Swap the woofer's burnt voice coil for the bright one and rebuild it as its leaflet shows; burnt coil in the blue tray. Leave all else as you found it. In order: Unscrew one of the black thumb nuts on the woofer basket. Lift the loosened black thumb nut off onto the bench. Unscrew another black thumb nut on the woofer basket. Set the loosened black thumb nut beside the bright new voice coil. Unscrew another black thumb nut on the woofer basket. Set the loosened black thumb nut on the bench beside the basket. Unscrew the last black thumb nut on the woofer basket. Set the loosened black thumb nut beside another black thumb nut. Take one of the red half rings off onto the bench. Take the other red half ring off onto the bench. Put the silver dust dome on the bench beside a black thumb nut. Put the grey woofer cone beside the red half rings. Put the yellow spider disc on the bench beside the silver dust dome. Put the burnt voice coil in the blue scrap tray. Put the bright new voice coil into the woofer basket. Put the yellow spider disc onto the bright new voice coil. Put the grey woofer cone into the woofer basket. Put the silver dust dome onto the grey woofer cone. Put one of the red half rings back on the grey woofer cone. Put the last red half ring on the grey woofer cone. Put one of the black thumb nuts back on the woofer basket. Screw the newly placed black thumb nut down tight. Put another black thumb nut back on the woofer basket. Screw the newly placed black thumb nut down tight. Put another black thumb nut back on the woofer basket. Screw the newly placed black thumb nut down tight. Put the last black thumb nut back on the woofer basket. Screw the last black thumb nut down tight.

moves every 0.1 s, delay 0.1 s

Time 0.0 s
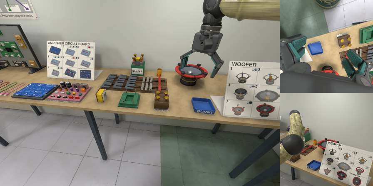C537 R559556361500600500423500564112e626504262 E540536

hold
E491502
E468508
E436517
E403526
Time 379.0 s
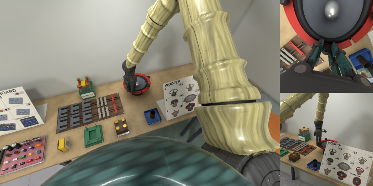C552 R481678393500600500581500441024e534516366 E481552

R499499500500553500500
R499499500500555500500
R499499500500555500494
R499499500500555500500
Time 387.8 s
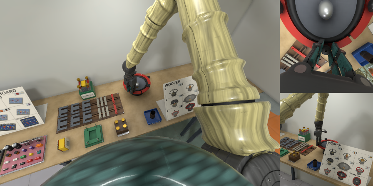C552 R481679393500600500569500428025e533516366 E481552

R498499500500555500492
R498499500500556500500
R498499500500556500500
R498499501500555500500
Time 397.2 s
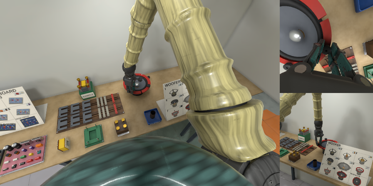C552 R481679393500600500452500412023e513510359 E481552

R499499501500554500500
R499499501500555500500
R499499501500555500500
R499499501500554500500
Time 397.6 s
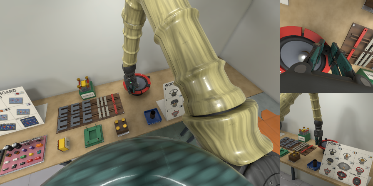C552 R481679393500600500403500476023e502509354 E481552

R499499501500554500500
R499499501500555500500
R499499501500555500500
R499499500500553499500
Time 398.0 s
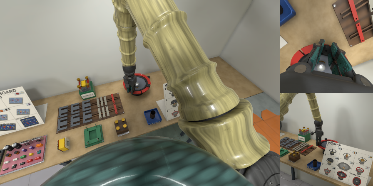C552 R481679393500600499417500556023e492510349 E481552

R499499500500547499500
R499499500500538499500
R500499500500522500500
hold
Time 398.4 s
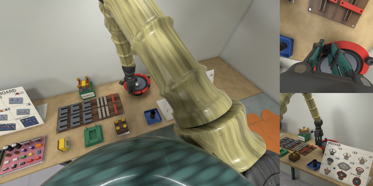C552 R481679393500600500468500595023e481512343 E481552

R500499500
hold
R499499500500497500514
R500499500500481500500
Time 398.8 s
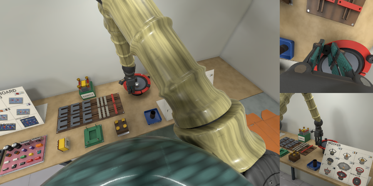C552 R481679393500600500470500595023e480512343 E481552

R500500500500463500500
R501500500500452500500
R501500500501447500500
R499500499500446500500
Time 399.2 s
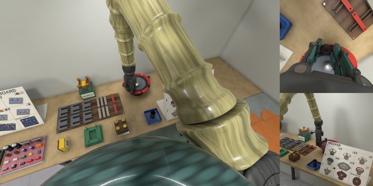C552 R481679393500600500422500563037e487511346 E481552

R499499499500446499500
R500499500500446500500
R500500500500446500500
R501500500500446500500
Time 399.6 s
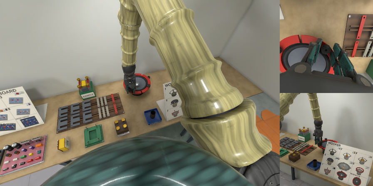C552 R481679393500600500401500484037e498509352 E481552

R500500500500446500500
R500500500500446500500
R500500500500446500500
R500500500500446500500
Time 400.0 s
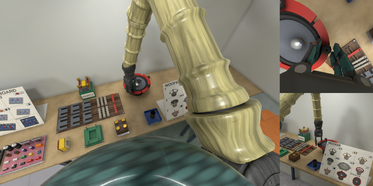C552 R481679393500600500446500416037e509510357 E481552

R500500500500446500500
R500500499500446500500
R500500500501446500500e533508512
R500499500501446500500
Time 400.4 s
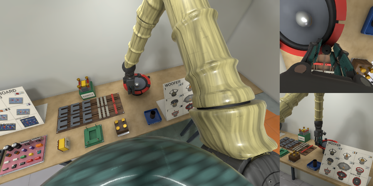C552 R481679393500600500536500407037e525513363 E481552

R500499500500447500500
R500500500500453500500
R500501500500466500482
R500500500500497500500
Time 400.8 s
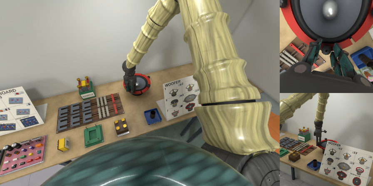C552 R481679393500600500587500451036e537517368 E481552

R500499499500528500500
R499499499500546500500
R499499499500552500500
R499499500500554500494
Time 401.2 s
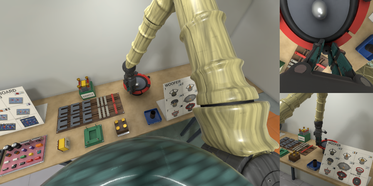C552 R481679393500600500554500416023e530515366 E481552

R499499500500554500500
R499499500500554500500
R499499500500554500500
R499499501500549500500
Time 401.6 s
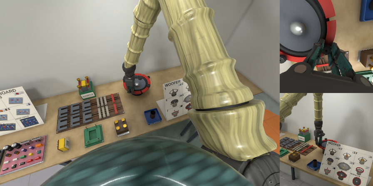C552 R481679393500600500474500403023e517511360 E481552

R499499501500544500500
R499499501500538500500
R499499501500533500500
R499499501500531500500
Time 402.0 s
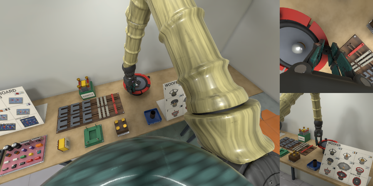C552 R481679393500600500422500438023e507510356 E481552

R499499501500530500500
R499499501500530500500
R499499501500530500500
R499499501500530500500
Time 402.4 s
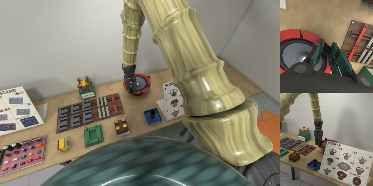C552 R481679393500600500402500480023e501509353 E481552

R500499501500529500500
R500499500501522500500
R500500500500494500500
hold
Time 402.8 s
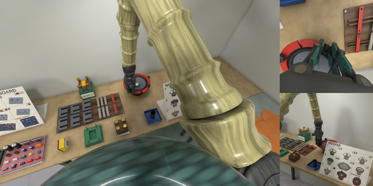C552 R481679393500600500400500507024e497510352 E481552

R500500500
hold
hold
R500500500500500500514
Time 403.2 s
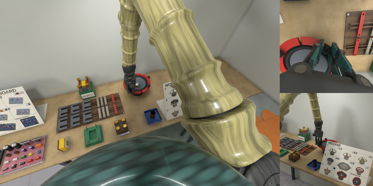C552 R481679393500600499400500502023e498510352 E481552

hold
hold
hold
R500497499
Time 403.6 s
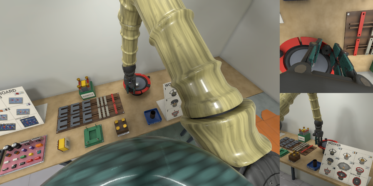C552 R481679393500600499400500502037e498510352 E481552

R500489499
R500478501
R504467507
R509462514500499500500
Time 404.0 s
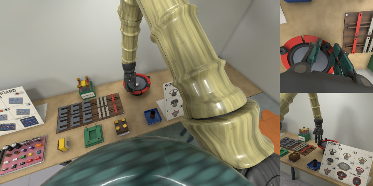C552 R481672394500600500400500502037e499506350 E481552

R516468526500496500500
R522479537500492500500
R526491544500491500500
R527499545500491500500
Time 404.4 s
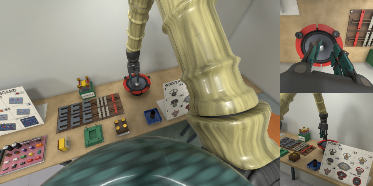C552 R489660407500600500400500494037e508498349 E481552

R527503545500492500500
R527504545500492499503
R527505545501492499500
R526505545501492500500
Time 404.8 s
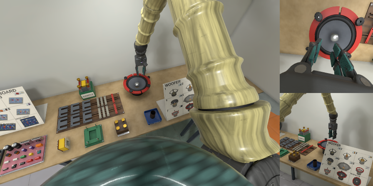C552 R501661427500600499402500481040e520506358 E481552

R527506545501492500500
R526508544501492500500
R524516541501492500500
R521525537501492500500
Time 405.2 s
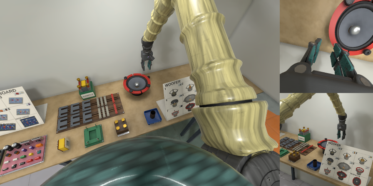C552 R512665447500600499405500469040e532517367 E481552

R516536528501495500500
R511544518
R504547508
R500544502
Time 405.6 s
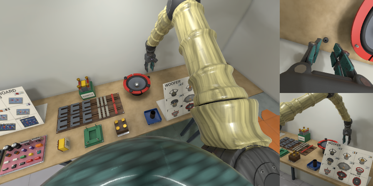C552 R519682458500600499407500464040e537536375 E481552

R498533499
R498522498
R499510498
R499502499
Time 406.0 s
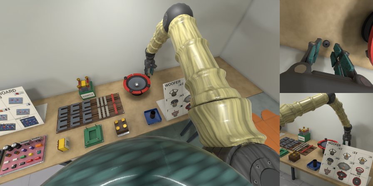C552 R519695458500600500407500464040e536549378 E481552

hold
hold
R500507499
R501514499
R501520499
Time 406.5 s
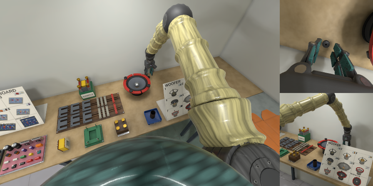C552 R519696458500600500407500464040e536550378 E481552

R500520500
R500516500
R500510500
hold
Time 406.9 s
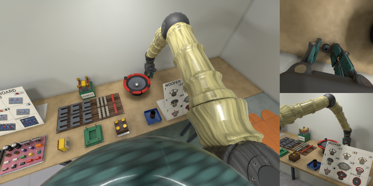C552 R519704458500600500407500464040e536557379 E481552

R499501499
hold
R500500500500500500479
hold
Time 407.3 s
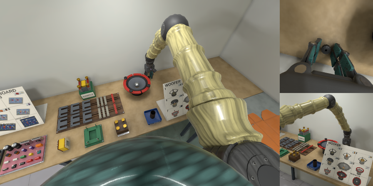C552 R519706458500600500407500464040e536558379 E481552

R500499499
hold
hold
hold
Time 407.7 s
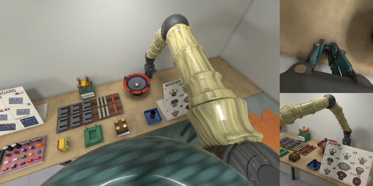C552 R519705458500600500407500464023e536558379 E481552

R499490500500500500494
R500478500
R500464500
R499455499
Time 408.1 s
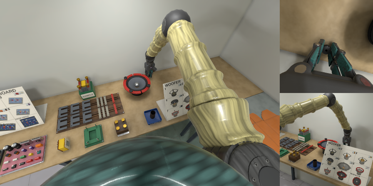C552 R519699458500600500407500464023e536554378 E481552

R498449498
R496449497499499500500
R493456494499492500500
R490466491500483499500
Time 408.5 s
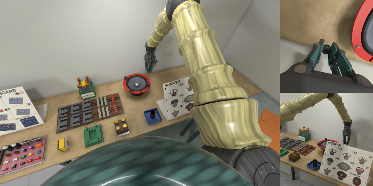C552 R518678457499600500408500462023e537536375 E481552

R490478491500474499500
R490485492499467500500
R490490492499464500500
R490491491500463500500
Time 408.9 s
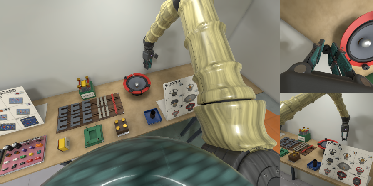C552 R514668453500600500432500427023e541527372 E481552

R488492489500463500500
R486493488500464500500
R487495489500464500500
R488496490499463500500
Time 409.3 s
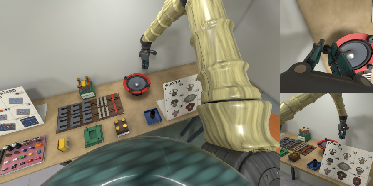C552 R508665449500600500482500402023e546524371 E481552

R490497491499463500500
R491498491500464500500
R491498492500466500500e516504501
R491498493500471500500
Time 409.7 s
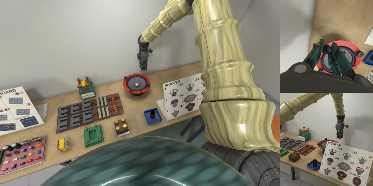C552 R504664444500600500537500407023e551524371 E481552

R492502493500483500500
R491505492
R493504494500499500500
hold
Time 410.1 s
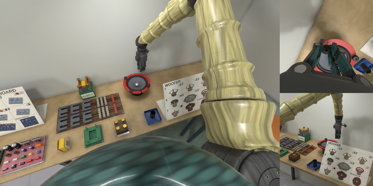C552 R500665441500600500556500417023e553525372 E481552

hold
hold
hold
hold
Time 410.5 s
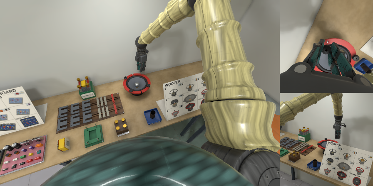C552 R500666441500600500557500418023e553525372 E481552

R503509500
R506518501
R505522501
R502519500
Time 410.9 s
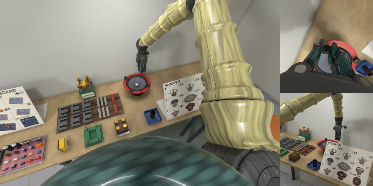C552 R502671442500600500556500417023e553528373 E481552

R500511499
hold
hold
hold
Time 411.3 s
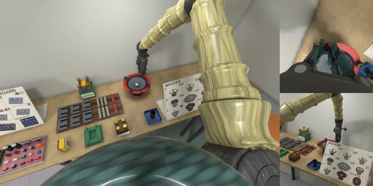C552 R502675442500600500556500417023e553531374 E481552

hold
R499501500
R499502500
R500504500
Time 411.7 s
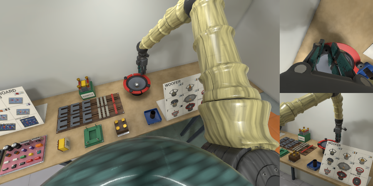C552 R502675442500600500556500417023e552531374 E481552

R500504500
R500504500
R500504500
hold
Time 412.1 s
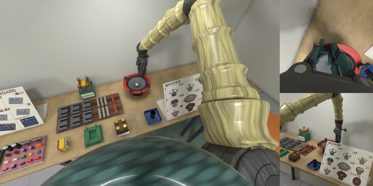C552 R502677442500600500556500417023e552533374 E481552

hold
R499500500500519500500
R499500500500539500500
R499500500501549500500
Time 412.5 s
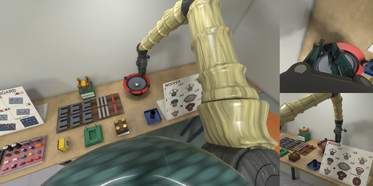C552 R502678442500600500539500408023e550533374 E481552

R499500500501553500500
R499500500500555500500
R499500500500555500500
R499499500500554500500
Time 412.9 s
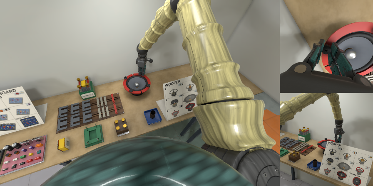C552 R502678442500600500450500413023e535528372 E481552

R499499500500554500500
R499499500500555500500
R499499500500554500500
R499499500500554500500
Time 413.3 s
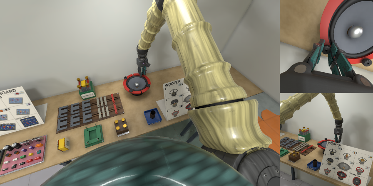C552 R502678442500600500405500468023e526526370 E481552

R498500500500554500500
R498499500500555500500
R499499500500555500500
R499500500500554500500
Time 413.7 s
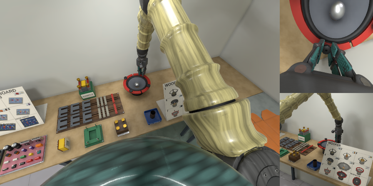C552 R502678442500600500413500549023e512527366 E481552

R499500500500554500500
R499500500500554500500
R498500500500553500500
R498500500500547500500
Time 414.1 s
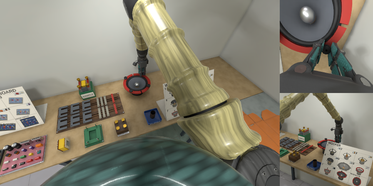C552 R502678442500600500487500599023e496531362 E481552

R498500499500535500514
R499500499500503500500
R499499499500470500500
R501499499500453500500
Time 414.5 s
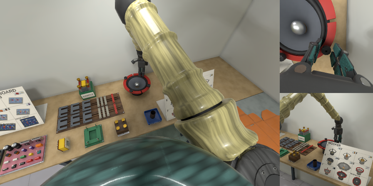C552 R502678442500600500503500600037e493532360 E481552

R502500500500447500500
R501500500500445500500
R499500500500445500500
R499499500500446500500
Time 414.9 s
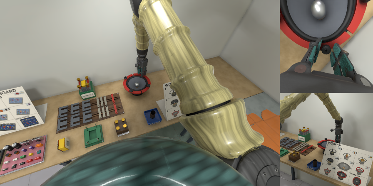C552 R502678442500600500423500564037e508527365 E481552

R500499500500446499500
R501499500500446500500
R500500500500446500500
R500500500500446500500
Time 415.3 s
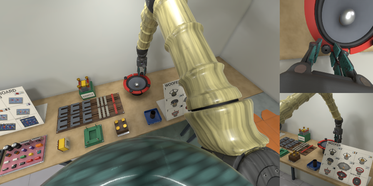C552 R502678442500600500401500486037e520526369 E481552

R500500499500445500500
R500499499500446500500
R500499500500446500500
R500500500500446500500
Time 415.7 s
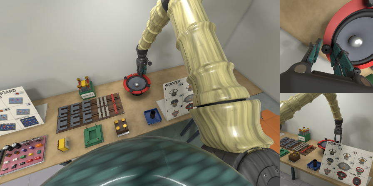C552 R502678442500600500436500423037e530527371 E481552

R501500500500446500500
R500500500500446500500
R500500499500447500500
R500500499500453500500
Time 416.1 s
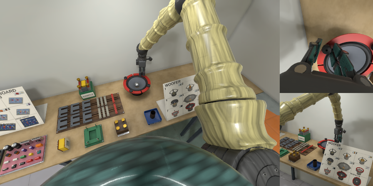C552 R502678442500600500523500403037e547531374 E481552

R500500499500465500482
R500500500500498500500
R499499500500530500500
R499499499500547500500
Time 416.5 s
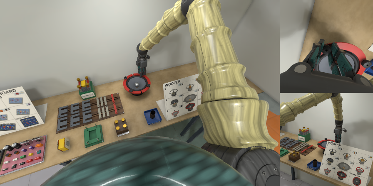C552 R502678442500600500539500408024e550533374 E481552

R499499500500554500500
R499499500500555500494
R499499500501555500500
R499499500500555500500
